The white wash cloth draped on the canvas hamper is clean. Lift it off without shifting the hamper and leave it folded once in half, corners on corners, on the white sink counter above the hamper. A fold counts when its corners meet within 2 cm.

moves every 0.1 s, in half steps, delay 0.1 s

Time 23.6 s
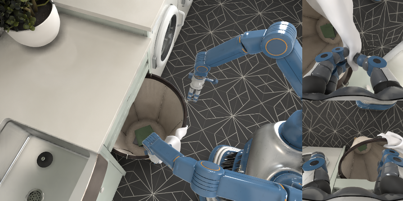C565 R547771400500600499464500407115t500428616i515570617m485570617e601663385 L491807322500600500527500404004t500512613i515485616m485485615e538708279

R510494499482512495500t500512500i500489500m500489500 L505474503500490500500
R514494496473516495500t500511499i500489499m500489499 L505464503500484500500
R516494495465520493500t500510499i500490499m500490499 L509452505500480500500
R519492494459524492500t500511500i500489500m500489500 L512442507500476500500
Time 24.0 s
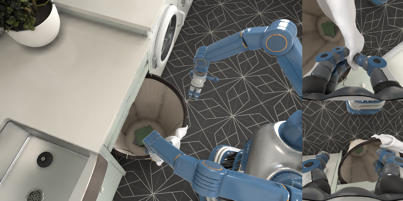C565 R549770399503599483454486412095t500441616i515557618m485557618e603665390 L492801322500600500536500407004t500512613i516485616m486485615e538703279

R520490493456526490500t500512500i500488500m500488500 L514430508500470500500
R522490494454528489500t500512500i500488500m500488500 L514420508500464500500
R522492494451528489500t500511500i500488500m500488500 L518410510500460500500
R522492494451528489500t500512500i500488500m500488500 L519404510500456500500e523432492
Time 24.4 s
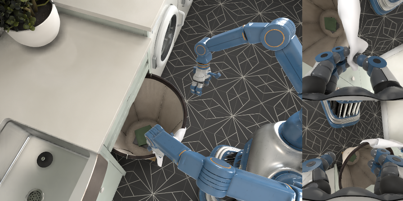C565 R553768398503587450436464432069t500453616i515545617m485545617e607672399 L495784324500600500558500419004t500512613i516485616m486485615e541690278

R523492492451528489500t500504500i500498500m500498500 L521402511500454500500
R524490493454528489500t500505499i500496499m500496499 L523406512501454498500
R523490495454528489500t500503500i500497500m500497500 L523410512499452497500
R522492494451528489500t500505500i500495500m500495500 L525414513498452499500
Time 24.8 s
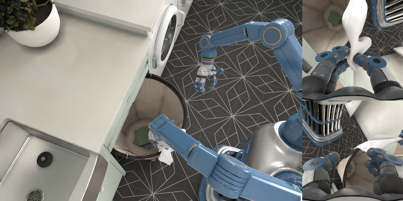C565 R558766397496563423421450464055t500461616i515538617m485538617e612681408 L500763327500600500583500444003t500512613i517486616m486485616e547675277

R523492492451528489500t500501500i500499500m500499500 L526418514500452500500
R523492492454528489500t500508498i500494499m500494499 L526422514500450500500
R523492492454528489500t500502500i500498500m500498500 L526428514500448500500
R523492492453528490500t500504499i500497499m500497499 L528432515500448500500
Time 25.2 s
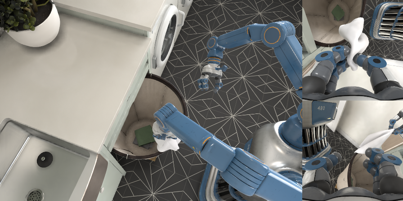C565 R563764395481533407413451501046t500466615i515534617m485534617e618690414 L506745330499600500598501479003t500511613i518486615m486485616e554663278

R523492492451528489500t500499500i500500501m500500501 L530434516501448498500
R523492492452528488500t500499500 L530434516501446498500
R524492490454528489500t500498501 L530436516498446499500
R524492490453528490500 L530438516498448499500
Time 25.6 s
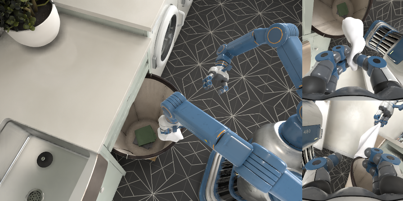C565 R568762393461501408413465536045t500467615i515534618m485534618e626698419 L512731333500600500598500520003t500511613i519487615m486485616e562656279

R523492492453528490500i500499500 L530438516500448500500
R520492493457526491500m500499499 L530436516500446500500
R518492492464522492500 L530436516500446500500
R515494494470516493500 L530438516500448500500
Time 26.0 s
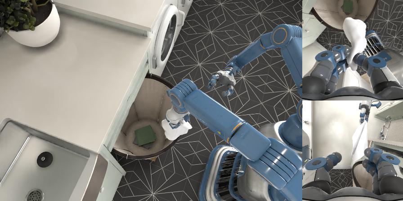C565 R573761391443475422422488561045t500465616i515533618m485533618e635705423 L519717337500600500582500557002t500511613i519487615m486485616e569650280

R511496497480512496500 L530438516500448500500
R506498497488508498500 L528438515500448500500
R504498497 L525444516500452500500
R503498499498500499500 L522450514500456500500
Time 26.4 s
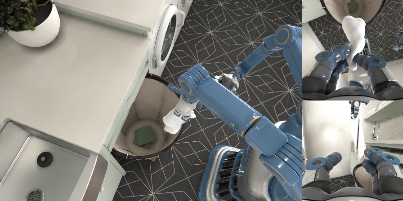C565 R575760390436466431427500568045t500465616i515533618m485532617e640707424 L525703341500600500554500584002t500511613i520488615m487485616e575646282

R500500500 L521456511500462500500
L519462508500468500500
L514470508498476499500
L511476506498480499500
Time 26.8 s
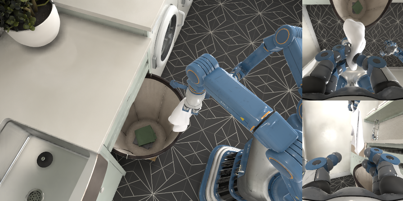C565 R575760390436466431427500568045t500465616i515533618m485532617e640708424 L529694343500600500529500596002t500511613i520488614m487485616e579644284

L509484505500486500500
L505488503500492500500
L502494501500496500500
hold
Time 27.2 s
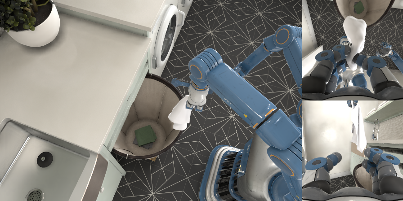C565 R575760390436466431427500568045t500465616i515533618m485532617e640708424 L531691344500600499520501598002t500511613i520488614m487485616e580644285

hold
L501498498
hold
hold
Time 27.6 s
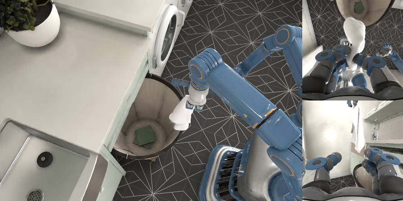C565 R575760390436466431427500568045t500465616i515533618m485532617e640708424 L531691344500600499520500598002t500511613i520488614m487485616e580644285

hold
hold
hold
hold
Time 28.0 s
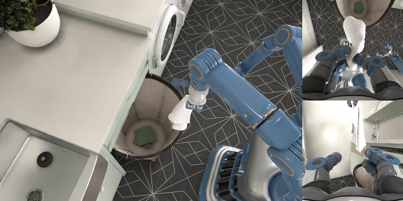C565 R575760390436466431427500568045t500465616i515533618m485532617e640708424 L531691344500600499520501598002t500511613i520488614m487485616e580644285

hold
hold
hold
hold
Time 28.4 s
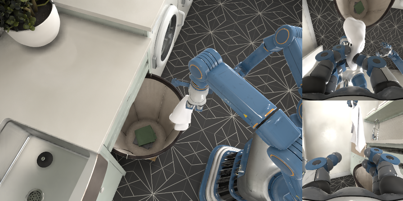C565 R575760390436466431427500568045t500465616i515533618m485532617e640708424 L531691344500600499520501598002t500511613i520488614m487485616e580644285

hold
hold
hold
hold
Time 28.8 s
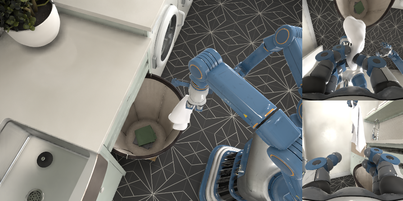C565 R575760390436466431427500568045t500465616i515533618m485532617e640708424 L531691344500600499520501598002t500511613i520488614m487485616e580644285

hold
hold
hold
hold
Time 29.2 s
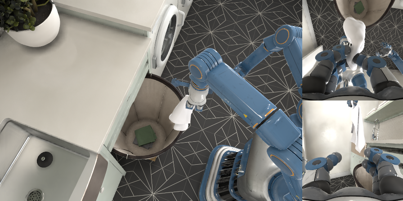C565 R575760390436466431427500568045t500465616i515533618m485532617e640708424 L531691344500600499520501598002t500511613i520488614m487485616e580644285

hold
hold
hold
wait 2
R496500495 L500500500500502500500
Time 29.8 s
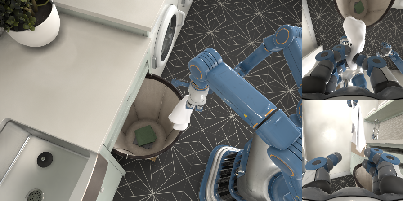C565 R575760390436466431427500568045t500465616i515533618m485532617e640708424 L531691344500600499520501598002t500511613i520488614m487485616e580644285

R491502491 L498500499500506500500
R482504483500498500500 L496498498500510500500
R474506477e472510496 L496498498502516501500
R466510470500498500500 L496500500502522501500e489502494
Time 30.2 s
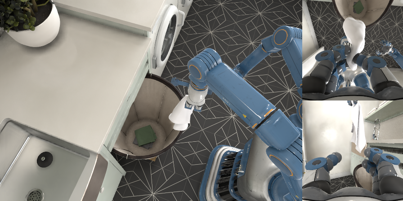C565 R571761388436466431426500568045t500465616i515533618m485532617e638708423 L530691344500600499526500597002t500511613i520488614m486485616e580644285

R459512466500496500500 L493500501500526500500
R456512465500496500500 L493500501500532500500
R456512463500496500500 L494498503500538500500
R458510464 L492498502500544500500
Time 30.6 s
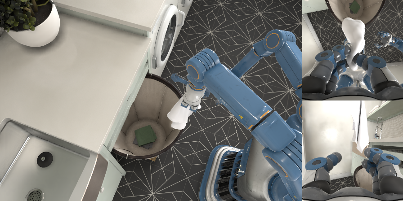C565 R562764380438466429424500566045t500465616i515533618m485532617e631712422 L529691344500600500547500588002t500511613i520488615m485485616e578645284

R460510465500498500500 L491500504500546500500
R464510469502496501500 L491500504500544500500
R470508475 L493498505500540500500
R480504482 L494498506500534500500
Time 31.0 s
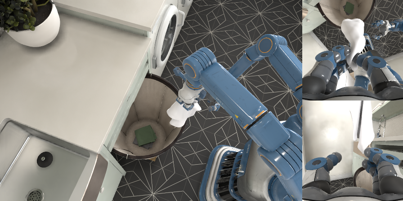C565 R554766373441466427423499563045t500465616i515533618m485532617e624717420 L527691345500600500574500567002t500511613i518487615m484486615e575647286

R488502489 L497500505500530500500
L497500505500524500500
R498500499 L498500504500518500500
R500500500 L499498502500512500500
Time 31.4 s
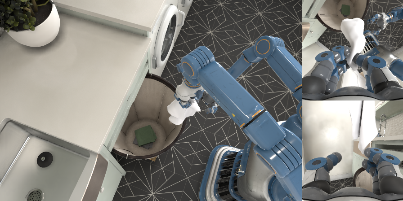C565 R551767371440466427423499564045t500465616i515533618m485532617e621718419 L526691346500600500587500550002t500511613i518487615m483486615e574649287

L501498503500508500500
hold
L502500501500502500500
R500500500500498500500
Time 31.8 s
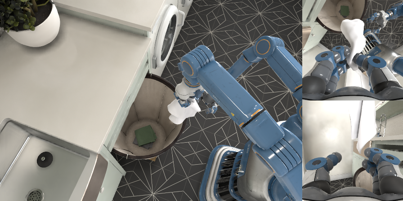C565 R551767371440466427423499564045t500465616i515533618m485532617e621718419 L526691347500600499589500545002t500511613i518487615m483486615e573649288

hold
hold
hold
hold
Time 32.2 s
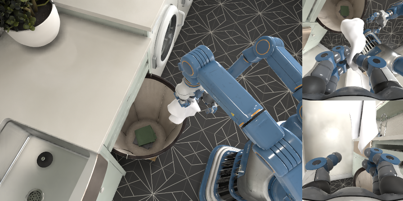C565 R551767371441466427422499563045t500465616i515533618m485532617e621718419 L526691347500600499589500545002t500511613i518487615m483486615e573649287

hold
R491498500500498500500t500503500i500496500m500498501
R479500500498494499500t500505500i500494500m500496501
R461502501498488499500t500506500i500494500
R447502501500484500500t500505500m500494500
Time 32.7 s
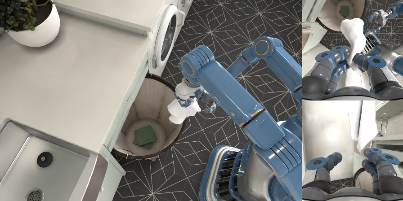C565 R549767371443465426421500561041t500467616i515530618m485531618e619719418 L526691347500600499589500545002t500511613i518487615m483486615e573649287

R447498496500486500500t500503499i500497499m500497499
R456494490500490500500t500506498i500494498m500494498
R468488480500494500500t500502499i500498499m500498499 L501498498
R477484471t500503499i500497499m500497499
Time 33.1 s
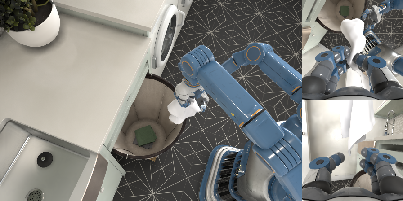C565 R538767371451465420415500552031t500472615i515526617m485527617e610723413 L526691347500600499589500545002t500511613i518487615m483486615e573649287

R480482469t500499501i500501501m500500501
R484484471
R489488478
R493492487i500501500
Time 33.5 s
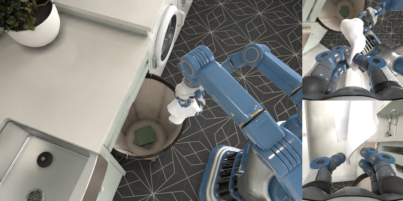C565 R533763364452465420414500551029t500474615i515525617m485525617e606721412 L525691347500600499589500545002t500511613i518487615m483486615e573649287

R497494494
hold
hold
hold
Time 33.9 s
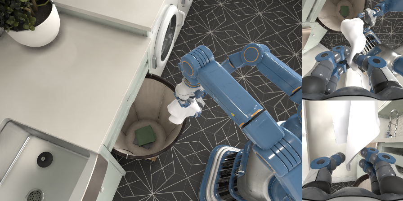C565 R532762362451465420414500552030t500473616i515525617m485525618e606720411 L525691347500600499589500545002t500511613i518487615m483486615e573649287

hold
hold
hold
hold
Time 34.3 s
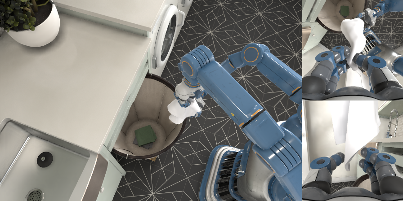C565 R532762362451465420414500552030t500473616i515526617m485525618e606720411 L525691347500600499589500545002t500511613i518487615m483486615e573649287

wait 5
R507496504t500505500i500495500m500494500
R514494508
Rt500505500i500495500m500494500
Rt500505500i500495500m500494500
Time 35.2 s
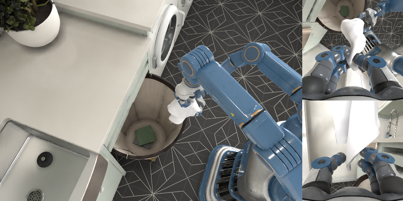C565 R533761363451465420414500552025t500476616i515523618m485522618e607719412 L525691347500600499589500545002t500511613i518487615m483486615e573649287

Rt500505500i500495500m500494500
Rt500505500i500495500m500494499
Rt500505500i500494500m500492502
Rt500505500i500494501m500493502
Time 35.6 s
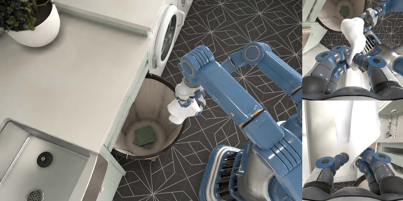C565 R533761363451465420414500552014t500481616i515518618m485516618e607719412 L525691347500600499589500545002t500511613i518487615m483486615e573649287

Rt500505500i500493502m500492500
Rt500506500i500492501m500492498
Rt500506500i500492500
Rt500506500i500493498
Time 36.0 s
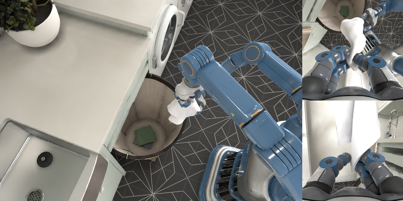C565 R533761363451465420414500552002t500487616i515513621m485510620e607719412 L525691347500600499589500545002t500511613i518487615m483486615e573649287

Rt500506499
Rt500504499m500496498
Rt500502498
Rt500507496m500496498
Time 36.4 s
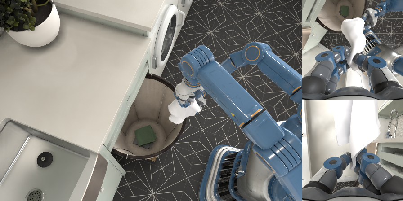C565 R533761363451465420414500552000t500490618i516509620m484510620e607719412 L525691347500600499589500545002t500511613i518487615m483486615e573649287

Rt500513492i500491496m501491496
Rt500518487i500486492m501486492
Rt500518486i499485491m501485491
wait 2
Rt500517488m501486492
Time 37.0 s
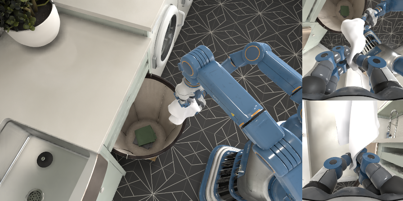C565 R533761363451465420414500552000t500492616i516508620m484508620e607719412 L525691347500600499589500545002t500511613i518487615m483486615e573649287

hold
hold
hold
hold
R503494504504500500500 L501502498504500502500
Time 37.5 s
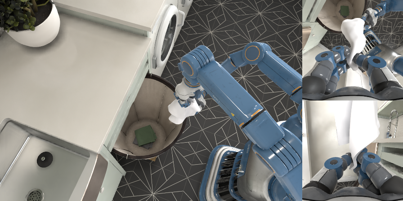C565 R533761363451465420414500552000t500492616i516509620m483508620e607719412 L525691347500600499589500545002t500511613i518487615m483486615e573649287

R502488508508502502500 L497508496506502501500
R500478513512504502500 L494512494510504503500
R498470520519504503500 L492518493513504505500
R499460527525506504500 L491526491516504504500
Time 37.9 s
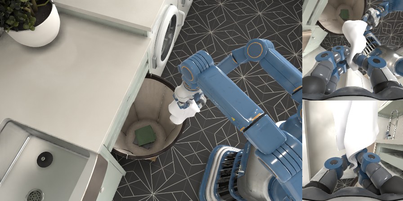C565 R533758366450471418415495553000t500492616i516509620m483508620e608715413 L524693346498600505590499543002t500511613i518486615m483486615e574648284

R499452531531506505500e518414501 L489532487520506504500
R500440538537508507500 L485538485526508507500
R499432545544510508500 L484544482529508509500
R498428546545510509500 L484548482534508509500
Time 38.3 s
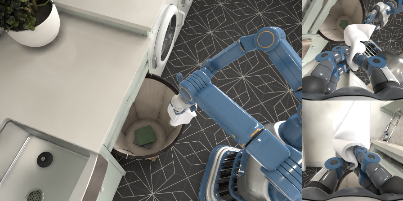C565 R533746374446490416419477554000t500493616i516509620m482508620e613697414 L521701343495597522592496539002t500511613i518486615m483486615e574644274

R498424546547510510500 L484550484534510509500
R496422541550510509500 L484552491534510509500
R494422536550510509500 L488554498534510509500
R493424526548512508500 L493554508534510509500
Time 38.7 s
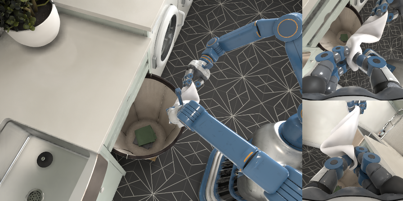C565 R532729383439517422426453547000t500493616i516509620m482508620e621673408 L518713341491588546595494530002t500511613i517486616m483487615e573643262

R490424518550512509500 L497554519535510510500i498509495
R490424510550510509500 L503556529535510510500
R487424502548510508500 L505558537534510509500
R486424492548510508500 L511558547534510509500
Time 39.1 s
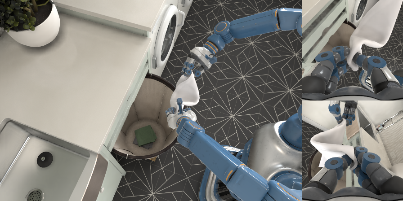C565 R530713387432540439433433532000t500493616i516509620m481508619e629655397 L518726346489573568597494522002t500511613i517486616m483487614e566649254

R484424487549510511500 L513558555534510509500
R484428484547512510500 L515556556534510509500
R485432485544510508500 L513552555534510509500
R487438486539508508500 L512544550530508507500
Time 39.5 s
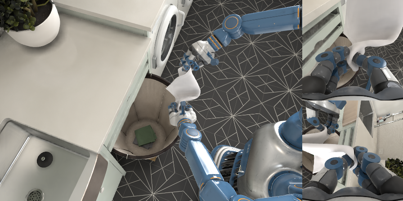C565 R527696384424553462439421510000t500493616i516509620m481507619e637643384 L521739357491554584599497513002t500511613i517485616m482487614e549669248

R489446487533508506500 L511538542527506505500
R491458491527508505500 L509530534520506504500
R493466492523506503500 L506524526516504504500
R497476494517504502500 L506518519512502504500
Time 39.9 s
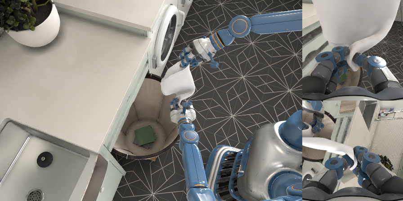C565 R524686382420557480443418494000t500493616i516509620m481507619e641638376 L523747366493538592600499508002t500511613i516485616m482487614e539695245

R497484496508502502500 L505512512508502502500
R498492499504500502500
R500498500
hold
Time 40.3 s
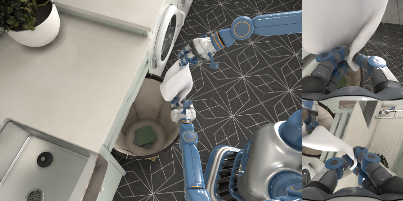C565 R523683381419557485444418489000t500493616i516509620m481507619e642637375 L523749368494534594600500507002t500511613i516485616m482487614e537705245

hold
hold
L500500500
hold
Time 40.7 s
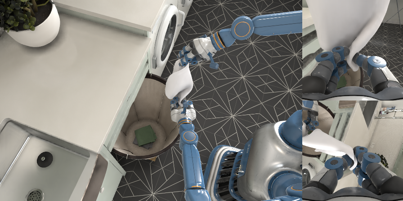C565 R523683381419557484444418489000t500493616i516509620m481507619e642637375 L523749368494534594600500507002t500511613i516485616m482487614e537705245

hold
hold
hold
hold
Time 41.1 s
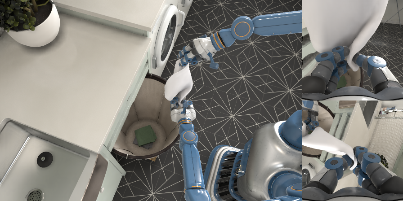C565 R524683381419557484444418489000t500493616i516509620m481507619e642637375 L523749368494534594600500507002t500511613i516485616m482487614e537705245

hold
hold
hold
hold
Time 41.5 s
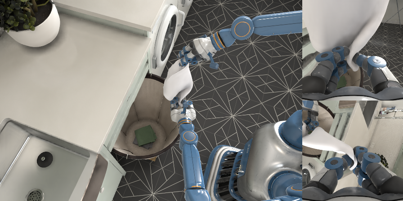C565 R524683381419557484444418489000t500493616i516509620m481507619e642637375 L523749368494534594600500507002t500511613i516485616m482487614e537705245

hold
hold
hold
hold
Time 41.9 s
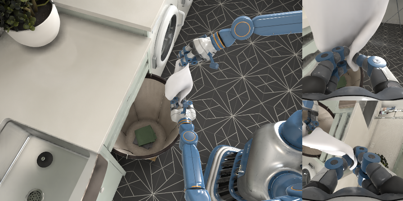C565 R524683381419557484444418489000t500493616i516509620m481507619e642637375 L523749368494534594600500507002t500511613i516485616m482487614e537705245

hold
hold
hold
hold
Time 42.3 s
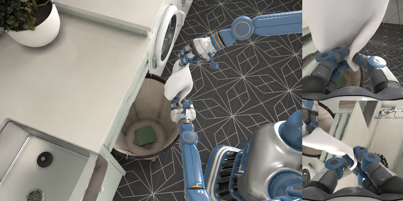C565 R524683381419557484444418489000t500493616i516509620m481507619e642637375 L523749368494534594600500507002t500511613i516485616m482487614e537705245

hold
hold
hold
hold
Lt500493495i499508495m502505498
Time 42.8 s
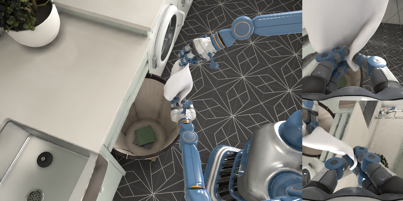C565 R524683381419557484444418489000t500493616i516509620m481507619e642637375 L523749368494534594600500507002t500511613i516485616m482487614e537705245

Lt500504500i499498499m502496501
Lt500517503i499487501m502485503
Lt500520503i499486501m503484503
Lt500519502i499483501m502482502
